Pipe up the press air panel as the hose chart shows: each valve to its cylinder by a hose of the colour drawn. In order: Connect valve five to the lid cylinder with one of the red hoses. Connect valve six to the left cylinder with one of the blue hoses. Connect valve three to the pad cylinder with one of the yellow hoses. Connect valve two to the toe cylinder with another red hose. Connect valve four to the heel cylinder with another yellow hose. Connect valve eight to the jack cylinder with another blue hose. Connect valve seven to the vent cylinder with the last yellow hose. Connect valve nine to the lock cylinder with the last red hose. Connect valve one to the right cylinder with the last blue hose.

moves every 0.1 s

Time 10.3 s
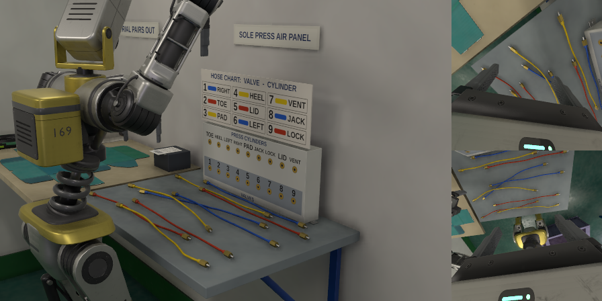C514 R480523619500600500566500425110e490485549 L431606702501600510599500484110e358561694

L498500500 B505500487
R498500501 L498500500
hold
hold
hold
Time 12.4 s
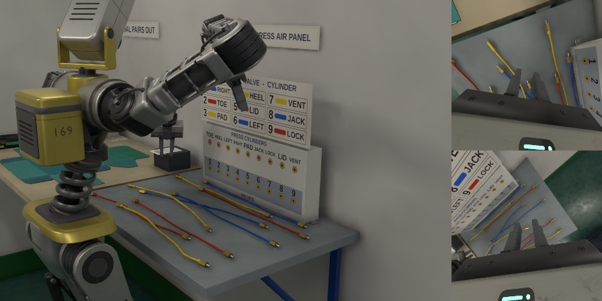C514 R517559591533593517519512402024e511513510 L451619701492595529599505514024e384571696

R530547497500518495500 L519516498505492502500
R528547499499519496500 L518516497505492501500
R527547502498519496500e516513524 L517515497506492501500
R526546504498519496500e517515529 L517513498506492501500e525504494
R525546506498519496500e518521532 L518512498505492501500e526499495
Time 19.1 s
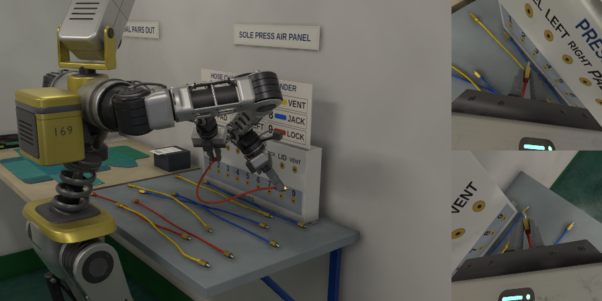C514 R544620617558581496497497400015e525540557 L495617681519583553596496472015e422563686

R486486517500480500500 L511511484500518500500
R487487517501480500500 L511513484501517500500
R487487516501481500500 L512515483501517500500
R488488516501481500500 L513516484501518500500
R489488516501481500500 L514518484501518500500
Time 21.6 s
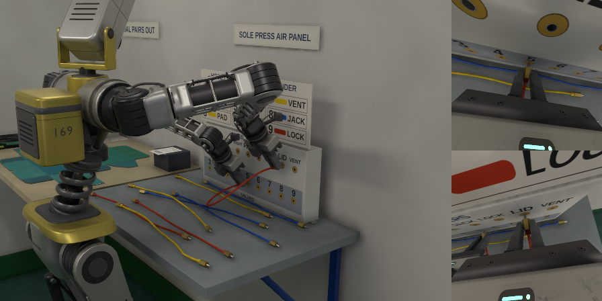C514 R543611640546581535561500421015e525535555 L518636673547581535560500420015e428569680

R506500505 L506500505
R506500505 L506500505
L505500505
hold
hold
R507500505501500499500 L507500507501500498500
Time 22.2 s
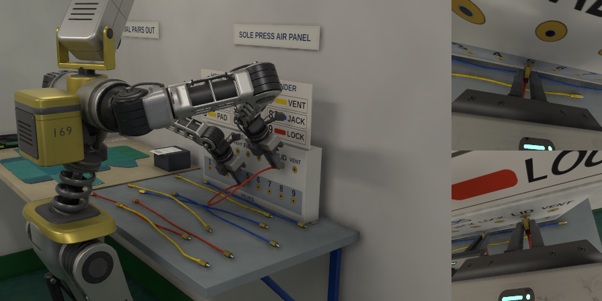C514 R544610640546582535561500421015e525535556 L518636673546582535560500420015e429569679

R512500507502500498500 L510500511501500497500
R515500508506500500500 L512500514499500494500
R517500509507500501500 L513500516499500493500
R516500508501501496500 L513500515504500498500
R514499507495501492500 L511500514509499502500
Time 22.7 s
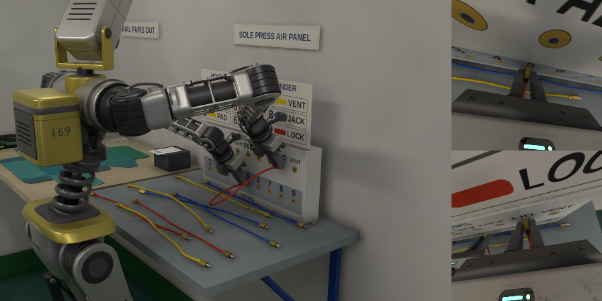C514 R545611641546581537561501421015e525536555 L519636674548581534559499419015e429570680

R514499507500501496500 L510500513504499499500
R512499506508501502500 L509499512497499494500
R506500502505501501500 L504500507498499496500
R500500499498501498500 L500500501503500501500
R499500498496500497500 L499500500504500503500
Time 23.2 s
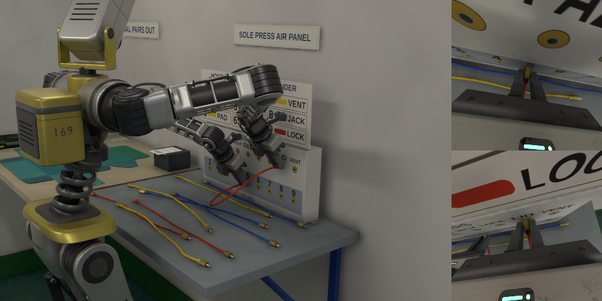C514 R545610641545581536561502421015e525536555 L519636674548581534560499420015e429569680

R499500499 L499500500
R499500499
hold
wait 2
R499500498499501500515 L499500500500500500515
hold
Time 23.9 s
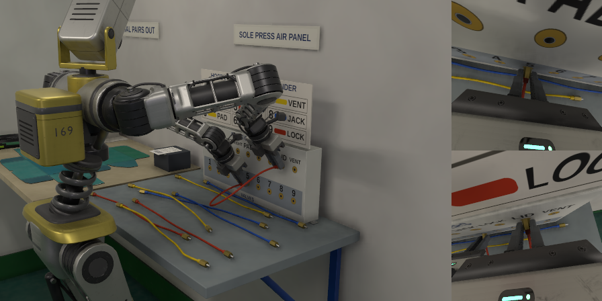C514 R545610641546581536561500421015e525536556 L519636674547581535560500420029e429569679

hold
hold
R498494499 L498494499
R495483497 L495483496
R493477492500503500500 L490476495500496500500
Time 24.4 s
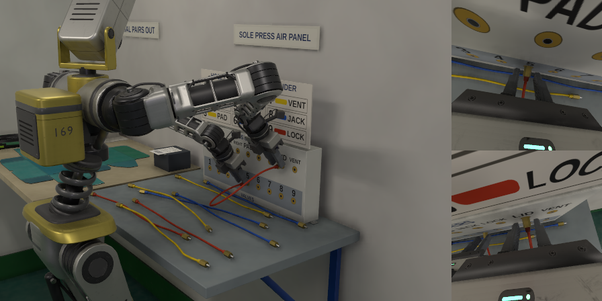C514 R544607640546581535561500420030e525534555 L518633674547581535560500420030e428567681

R493481487500508500500e497484495 L484479497499490502500
R494492483499513500500e497488499 L480485500498485503500
R496502480498516500500e499496501 L479492502498483503500
R497509478498516500500 L478497503498482504500
R497514477499516501500 L478500504498481504500e500504499
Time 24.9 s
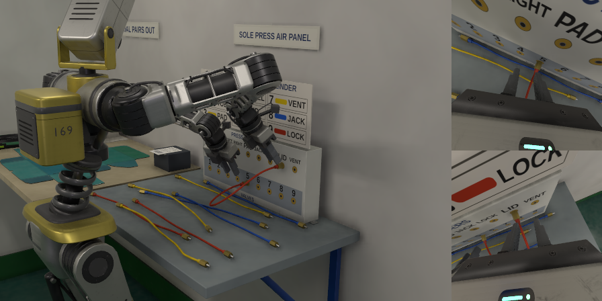C514 R541604631553582523541498409030e524530554 L508626674533584543578501438030e427564682

R498518476499516501500 L478502504499481503500
R498520475499516501500 L477504505499482503500
R498521474499516501500 L477504505498482502491
R498523472499515501500 L477505505498481502500
R498525471499515500500 L478506505499481502500
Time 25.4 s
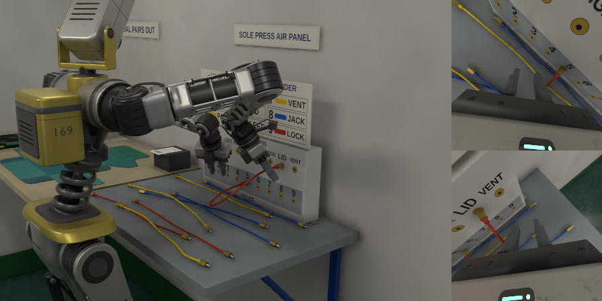C514 R540615617555583506513498401030e525534553 L496627676513586549595504468030e426566683

R497527471499515501500 L478507505500482502500
R497527472500515501500e505521491 L477508505500482501500
R497526471500515500500e505524489 L477508505500481501500
R497526471500514500500 L477508505500481501500
R497525473501514500500 L478508505501482501500
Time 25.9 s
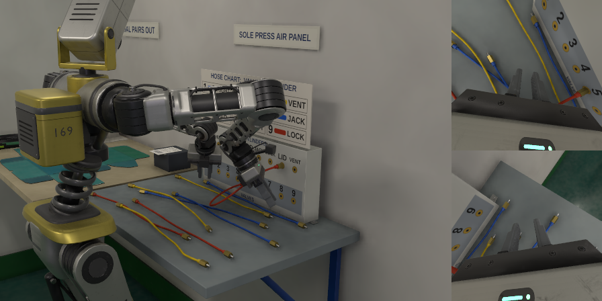C514 R538629602554583490486497401030e527545549 L484631679494587550600506502021e424570683

R497523474501514500500 L477508504502482500500
R497520476500514500500 L477507504502481500500
R497517477500514500500 L478507504502481500500e494501503
R497514480500514499500 L478507504503482500500e497496503
R497510483500514499500 L479505503504482500500e499493503
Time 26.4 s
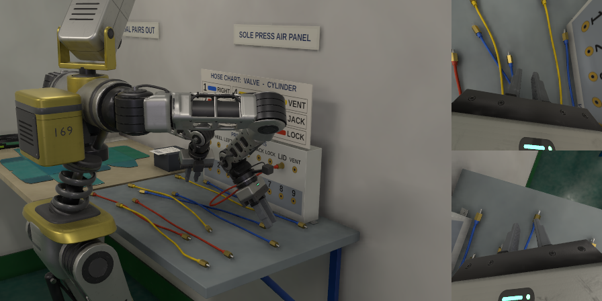C514 R536639589551583477461499408030e528551546 L472635682477585548594505535021e421572685

R497506486500514498500 L479506503503482500500e499494503
R498503490500514498500 L480506503504482500500e500495502
R498500493499514498500 L481506503504482500500e500495502
R499500497499512499500 L485508502503484500500e500496501
R500503500499510499500 L490512503503486500500e501499499
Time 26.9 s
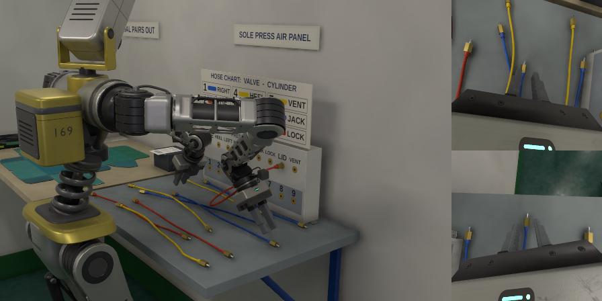C514 R535641584546582464439499421030e527554548 L462639683462582544577501563021e420569686

R500504501499507499500 L495511502502491500500
R501503501500504499500 L498507501501496500500
hold
hold
hold
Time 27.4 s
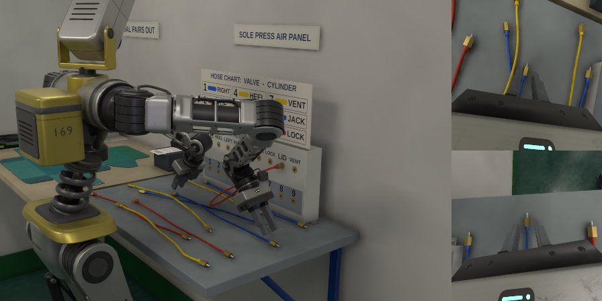C514 R535642585544581461434500425030e527556549 L460642684459581542572500570021e421570685

R502510499 L497510501499503500500
R505519498 L495519502499506500500
R505521497 L495521503
R504516498 L497515503
R502509498 L498508502
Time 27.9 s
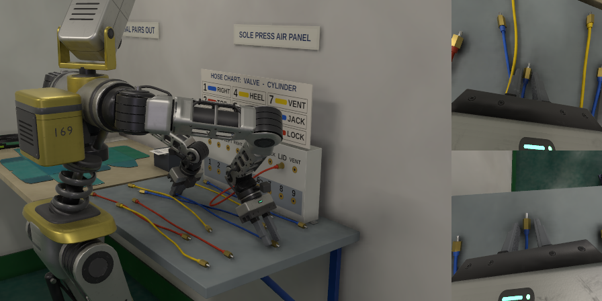C514 R537650584544581461434500425030e526560550 L458650685461581544575500566021e420573685

L499503500
L500501500
R501501500500500500470 L500501500500500500479
hold
hold
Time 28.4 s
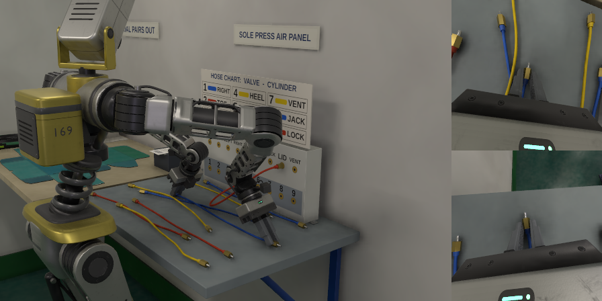C514 R537650584544581461434500425015e526560550 L458650685461581544575500566015e420573685

hold
hold
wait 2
R500495499504500505500 L499494500495500496500
R499488498508500510500 L498487499491500492500
R493485494508500510500 L493485495491500491500
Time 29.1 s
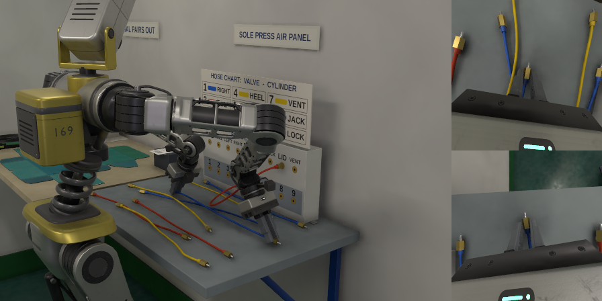C514 R537647583537587467434500425015e527558545 L458647685468587537575500566015e416571688

R487487489505499507500 L487488490493500494500
R486484491502497503500 L488489491496503497500
R489477496500494500500 L493488494499506500500
R492466505499488498500 L500485497501511501500
R494457514499484497500 L507483500501515500500
